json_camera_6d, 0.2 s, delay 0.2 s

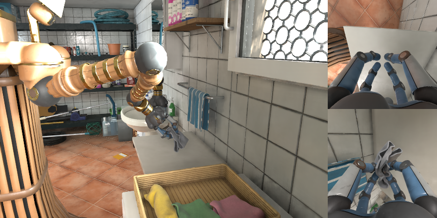R 50 124 1267, 69 63 36, -66 36 66, 17, tips 0 -19 176, 22 4 177, 2 18 175, -19 -3 176. L -37 80 1601, 1 97 25, 46 -23 86, 23, tips 0 21 179, 21 0 179, -1 -21 179, -21 0 179. Base. Camera 611, -1 -97 -25
{"right": {"position": [0.050, 0.124, 1.267], "rotation": [-0.281, 0.691, -0.667, -0.663, 0.363, 0.655], "gripper": 0.017, "thumb": [0.000, -0.019, 0.176], "index": [0.022, 0.004, 0.177], "middle": [0.002, 0.018, 0.175], "ring": [-0.019, -0.003, 0.176]}, "left": {"position": [-0.037, 0.080, 1.601], "rotation": [-0.889, -0.101, 0.446, 0.457, -0.226, 0.860], "gripper": 0.023, "thumb": [0.000, 0.021, 0.179], "index": [0.021, 0.000, 0.179], "middle": [-0.001, -0.021, 0.179], "ring": [-0.021, 0.000, 0.179]}, "base": [0.000, 0.000, 0.000]}

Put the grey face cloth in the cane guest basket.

{"right": {"position": [0.087, 0.117, 1.199], "rotation": [-0.279, 0.689, -0.669, -0.670, 0.360, 0.649], "gripper": 0.002, "thumb": [0.000, -0.011, 0.172], "index": [0.005, 0.000, 0.168], "middle": [0.000, 0.005, 0.168], "ring": [-0.004, 0.000, 0.168]}, "left": {"position": [-0.037, 0.080, 1.601], "rotation": [-0.889, -0.101, 0.446, 0.457, -0.226, 0.861], "gripper": 0.023, "thumb": [0.000, 0.021, 0.179], "index": [0.020, 0.000, 0.179], "middle": [-0.001, -0.021, 0.179], "ring": [-0.021, 0.000, 0.179]}, "base": [0.000, 0.000, 0.000]}
